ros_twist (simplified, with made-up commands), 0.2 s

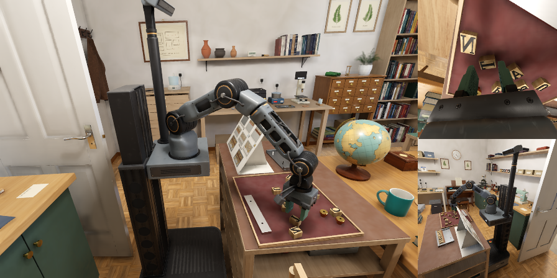R 469 -368 63, 0 -1 -100, -62 78 -1, 41. Base. Camera 153 -907 574, 3 93 -38, 100 -5 -3

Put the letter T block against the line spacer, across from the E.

twist: {linear: {x: 0.001, y: 0.008, z: -0.055}, angular: {x: 0.00, y: 0.00, z: 0.00}}
gripper: {position: 0.041}
cmd_vel: {linear: {x: 0.000, y: 0.000}, angular: {z: 0.00}}
